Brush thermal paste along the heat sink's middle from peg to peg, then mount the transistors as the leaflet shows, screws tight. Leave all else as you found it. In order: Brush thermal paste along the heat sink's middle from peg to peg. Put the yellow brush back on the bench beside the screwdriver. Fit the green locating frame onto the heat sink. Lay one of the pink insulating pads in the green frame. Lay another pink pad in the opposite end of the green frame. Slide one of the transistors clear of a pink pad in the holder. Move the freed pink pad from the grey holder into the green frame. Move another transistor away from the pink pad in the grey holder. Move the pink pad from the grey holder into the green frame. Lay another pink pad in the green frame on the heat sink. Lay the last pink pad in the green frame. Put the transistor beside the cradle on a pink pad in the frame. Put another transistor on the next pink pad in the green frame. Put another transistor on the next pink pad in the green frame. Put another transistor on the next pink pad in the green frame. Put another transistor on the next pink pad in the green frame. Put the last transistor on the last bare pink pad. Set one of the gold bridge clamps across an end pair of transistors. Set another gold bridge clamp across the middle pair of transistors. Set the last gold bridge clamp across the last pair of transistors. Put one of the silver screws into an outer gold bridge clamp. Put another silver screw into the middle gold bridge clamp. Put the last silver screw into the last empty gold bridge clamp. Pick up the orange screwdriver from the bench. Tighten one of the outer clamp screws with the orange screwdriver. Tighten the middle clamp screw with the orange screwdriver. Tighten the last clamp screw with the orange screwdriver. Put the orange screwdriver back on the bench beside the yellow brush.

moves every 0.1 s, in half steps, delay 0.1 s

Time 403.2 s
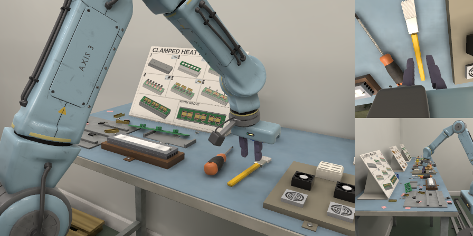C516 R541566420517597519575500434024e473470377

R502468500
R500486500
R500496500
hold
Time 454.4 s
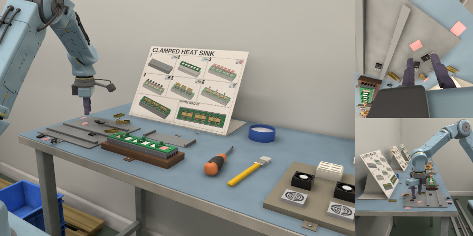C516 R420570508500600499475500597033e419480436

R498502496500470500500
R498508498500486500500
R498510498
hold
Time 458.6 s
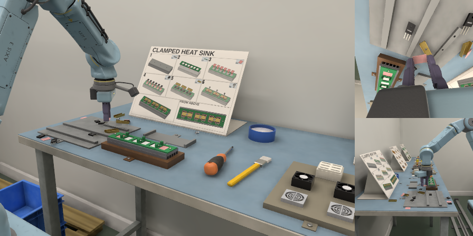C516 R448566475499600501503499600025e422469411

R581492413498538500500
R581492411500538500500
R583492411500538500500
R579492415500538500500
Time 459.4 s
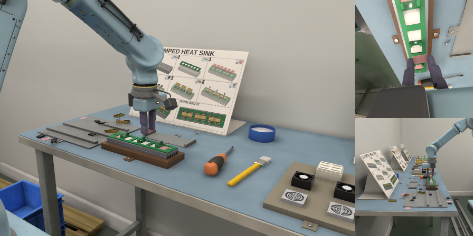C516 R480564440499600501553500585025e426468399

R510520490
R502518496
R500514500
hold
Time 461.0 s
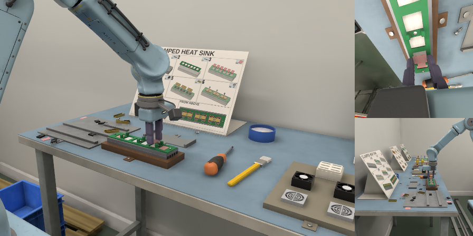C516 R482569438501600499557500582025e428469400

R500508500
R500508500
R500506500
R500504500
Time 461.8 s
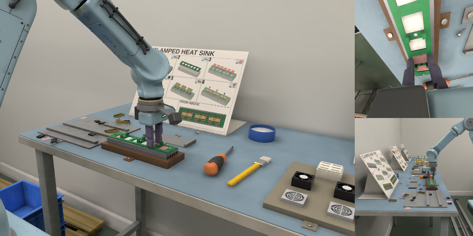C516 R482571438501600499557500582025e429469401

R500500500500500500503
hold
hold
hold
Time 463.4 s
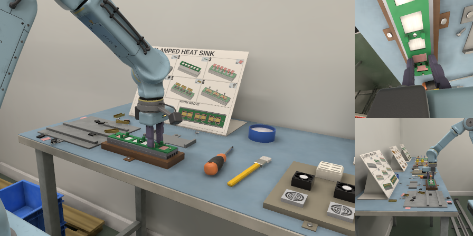C516 R482571438501600499557500582029e429469401

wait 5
R500500500500500500495
hold
hold
hold
hold
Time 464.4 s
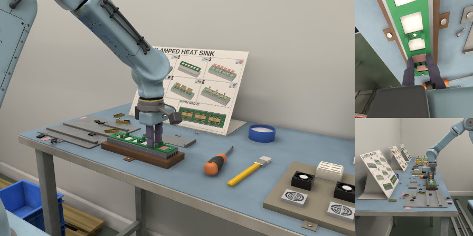C516 R482571438501600499557500582024e429469401

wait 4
R498500502
hold
hold
hold
R500500500500500500504
hold
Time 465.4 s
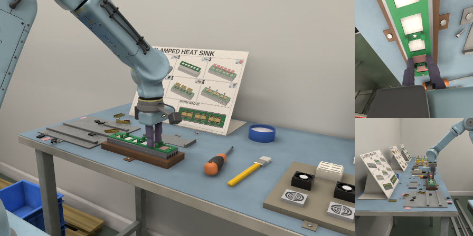C516 R482571438501600499557500582024e429469401

hold
hold
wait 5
R500486500
R500472500
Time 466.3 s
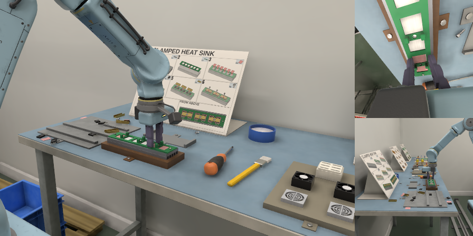C516 R482571438501600499557500582028e429469400

R494458500500504500500
R488452504500508500500
R468464513500518500500
R446482523500530500500
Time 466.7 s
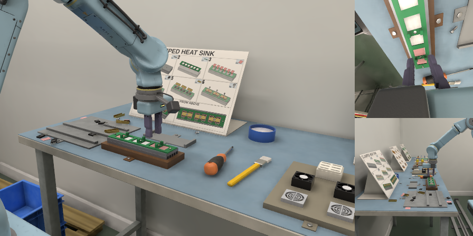C516 R480562439501600499561500580028e422466398

R421494535500544500500
R403498540500556500500
R393502544502560502500
R391502546502562502500
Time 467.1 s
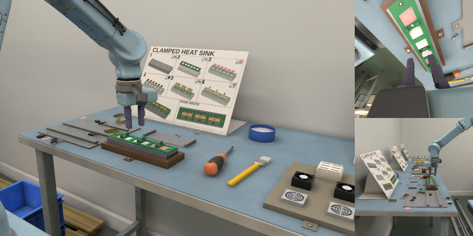C516 R462560447501600499584500554028e412464398

R389500546500562502500
R391500544500562502500
R393500544500562502500
R397500544500560502500
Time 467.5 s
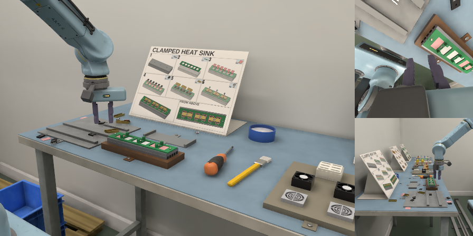C516 R438561457500600499600500510028e404463399

R395500544500560502500
R395500544500560500500
R397500544500560500500
R399502542500560502500
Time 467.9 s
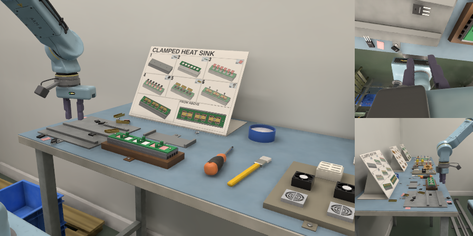C516 R416561467500600499594499466028e401463402

R409510536502552502500
R425522533502542502500
R450536523500530502500
R474548514500516502500
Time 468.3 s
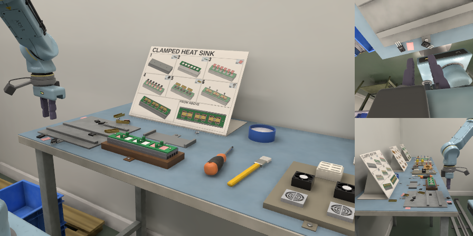C516 R398564475499600500576500435028e399465410

R490544504500508500500
R498530500
R500516500
hold
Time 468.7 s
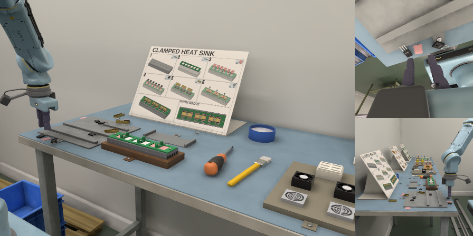C516 R395572475499600499572500430028e400466415

hold
hold
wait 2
R500488500
R500476500
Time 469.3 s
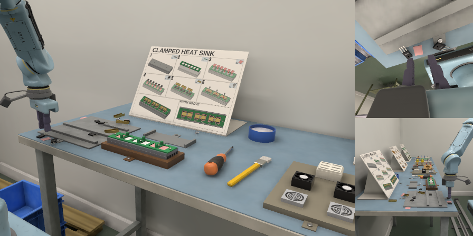C516 R395572476499600499572500430028e400466414

R498468500502496500500
R494472502502490498497
R482492508504476494500
R474516514506464492500
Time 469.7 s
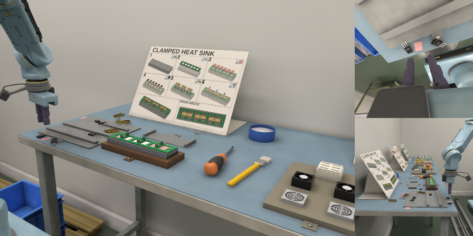C516 R394566476500600501576500435025e398465411

R476524512506466492500
R482520510506474494500
R490514506504486498500
R498512502
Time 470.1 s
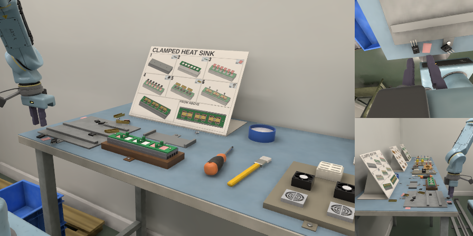C516 R390571479504600506589499454025e398466415

R500508498
R500504500
R500502500
hold
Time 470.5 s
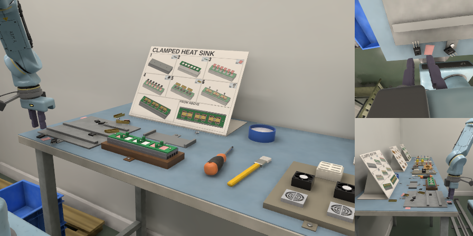C516 R390572478504600506589499454025e398466415

hold
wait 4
R500506500
R500514500
R500522502502498500500
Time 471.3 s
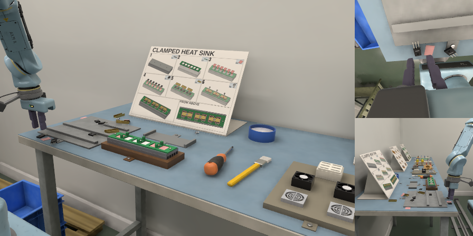C516 R390574478504600506589499454025e398467416

R500526502
R500524500
R502518500
R502512502
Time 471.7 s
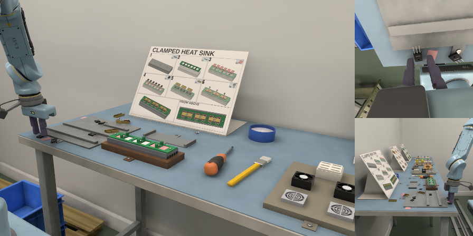C516 R390578479504600507589500455025e398468420

R500508502
hold
hold
R502500500500500500488
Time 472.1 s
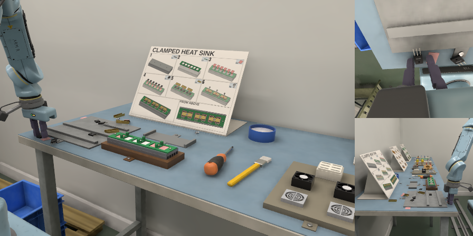C516 R390580479504600507589500455025e398468421

hold
R500500500
hold
R500500500500500500495
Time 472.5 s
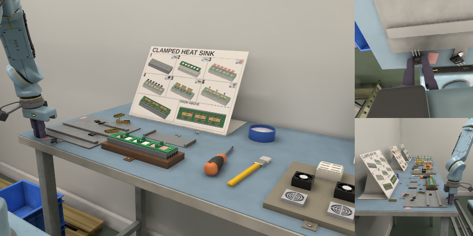C516 R390580479504600507589500455015e399468421

hold
hold
R500488500
R500476500
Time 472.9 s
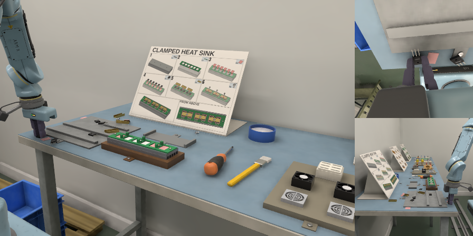C516 R390579479504600507589500455015e399468420

R504468500
R510468506500500502500
R526480514496500502500
R546492525494500502500
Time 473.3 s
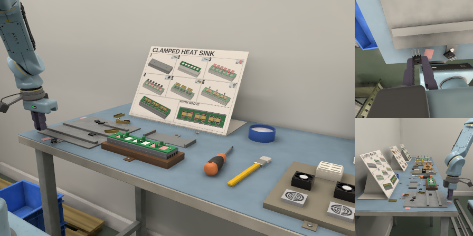C516 R393572480503600506589500455015e399467417

R561500533494500504500
R569502535492500504500
R561508531494500502500
R544514523496500502500
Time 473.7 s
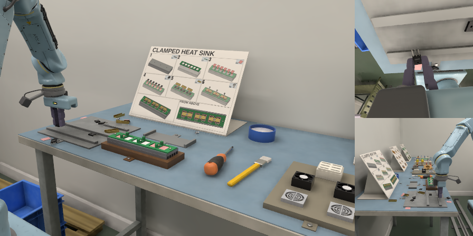C516 R406573487501600501589500455015e406470423

R524520512
R510526506
R502520500
R500512500500500500510
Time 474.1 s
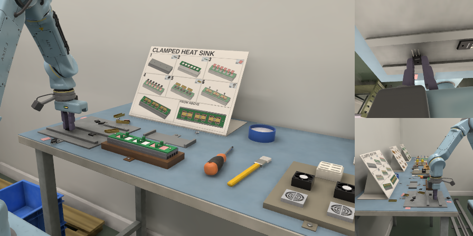C516 R410578489500600500589500455015e409472427

R498506500500500500506
hold
hold
hold
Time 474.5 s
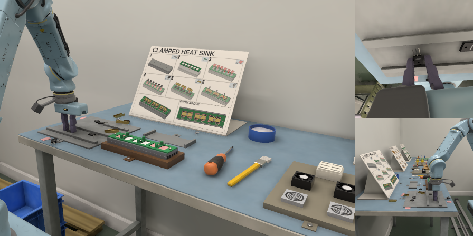C516 R409579489500600500589500455021e409473428

hold
R500490500
R498480500
R496470498500502500500
R492464494500504500506
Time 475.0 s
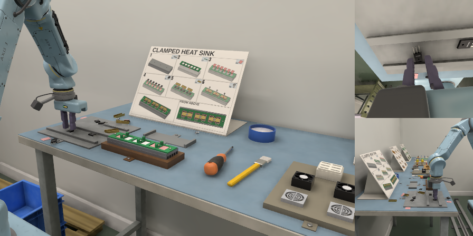C516 R409575489500600500589500454021e408471425

R480472482500512500500
R467488467500520500500
R455498453500528500500
R449500447500532500500
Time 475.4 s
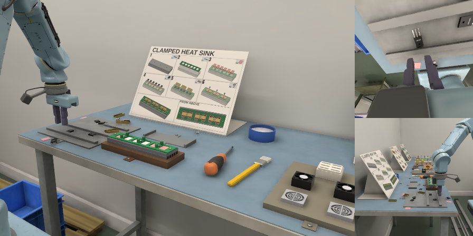C516 R402571482500600500582500442022e403468419

R457502457498528500500
R474504474498518502500
R488506488500508502500
R496508496500502500500
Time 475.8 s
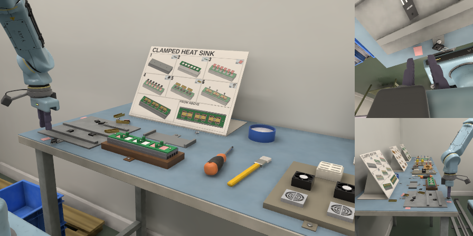C516 R396572476500600500572500431027e399466414

R500508500
R500506500
R500502500
hold
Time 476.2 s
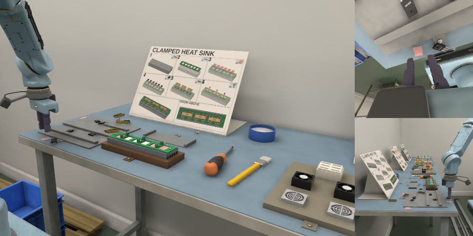C516 R395573476500600500572500431027e400466415

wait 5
R500506500
R500514500
R500524500
R500528500
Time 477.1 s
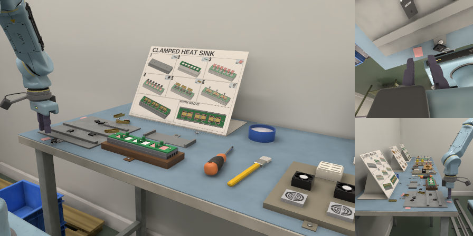C516 R396575476500600500572500431027e400467417

R500526500
R500518500
R500512500
R500508500
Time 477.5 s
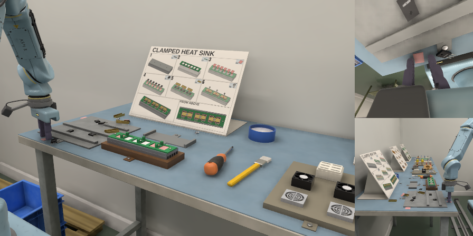C516 R395580476500600500572500431027e401468421

hold
R500502502
R500502502500500500490
hold
hold
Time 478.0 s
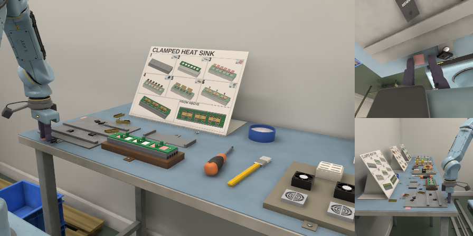C516 R395580476500600499572500431025e401469421

hold
R500502500
R500502500500500500496
hold
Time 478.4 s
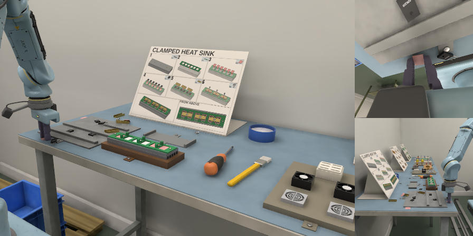C516 R395580476500600500572500431020e401469421

hold
R500490500
R500476500
R502458498
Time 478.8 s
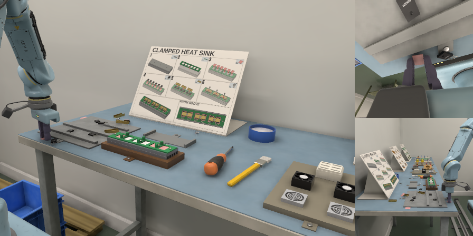C516 R395579476500600500572500431019e400468419

R510450496
R528460488500498500500
R550478483500496500500
R574488473500496500500
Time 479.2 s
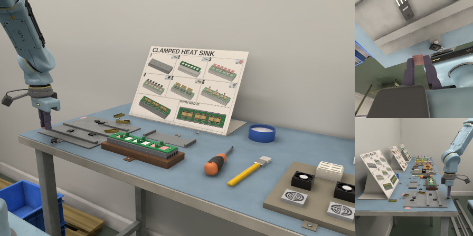C516 R400570474500600500573500431019e401465411

R593490468500496500500
R605490464500494500500
R607490462500492500500
R607492460500494500500
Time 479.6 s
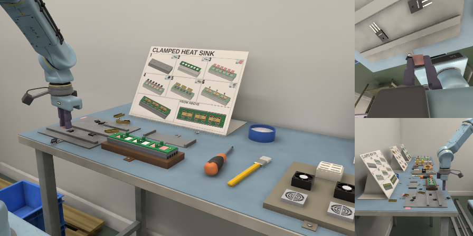C516 R420568467500600500576500435019e404464405

R607492462500494498500
R607490462500494498500
R607490462500494500500
R609490462500494500500
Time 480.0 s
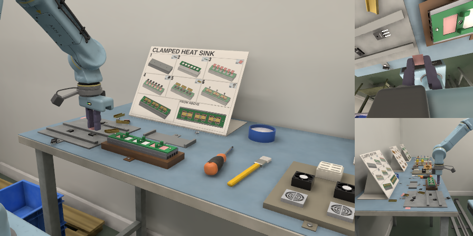C516 R443566458499600500579501438019e410464403

R607492464498494498500
R603490464498494498500
R591492468500494500500
R570498475
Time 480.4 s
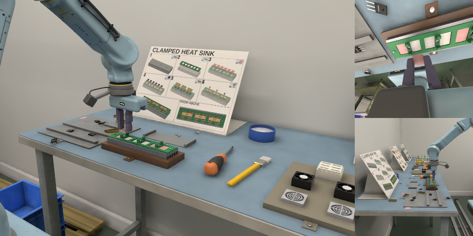C516 R466564450499600500582500442019e418466403

R550506483500498500500
R526514490
R510520496
R502518500
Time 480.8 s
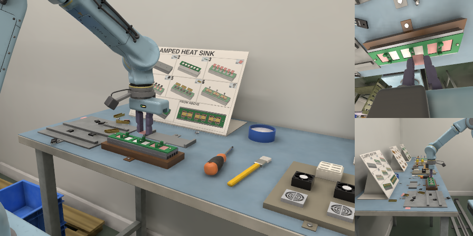C516 R475566446499600500583501444019e423468405

R500512500
hold
hold
hold
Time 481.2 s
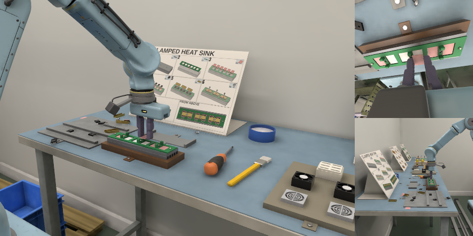C516 R475568446499600500582501443019e424468405

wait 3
R500502500
R500504500
R500506500
R500506500498498500500
R500508500
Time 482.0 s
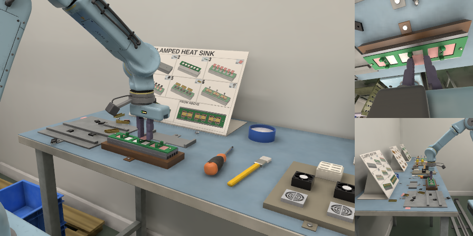C516 R475569446499600500583501444019e424468406

R500508500
R500508500
R500508500
R500508500
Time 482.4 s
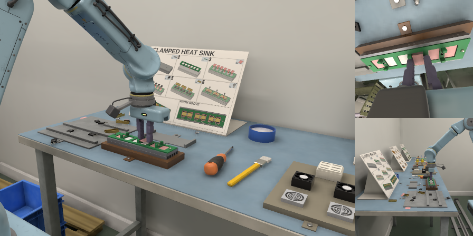C516 R475570446499600499583500444019e425469406

hold
hold
R500500500
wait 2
R500500500500500500510
R500500500500500500503
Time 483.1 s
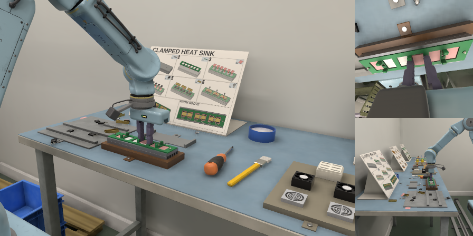C516 R475571446499600499583500444019e425469406

hold
hold
hold
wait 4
R500488500
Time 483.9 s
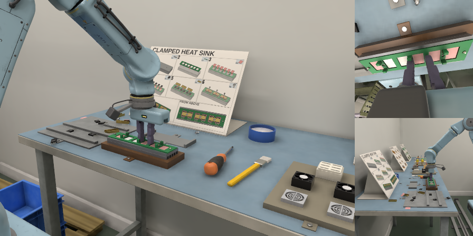C516 R475571446499600499583500444023e425469406

R498476500
R496468504500498500500
R492466510500494500511
R480478526500486500500
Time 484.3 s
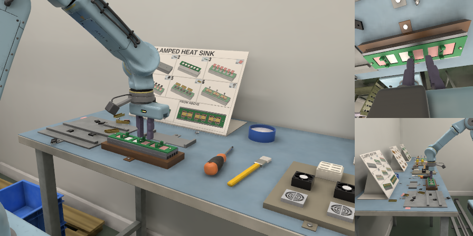C516 R475566447499600499584500445023e422468405

R465496543500478500500
R449506563500468500500
R437508575500458500500
R431508583500454500500
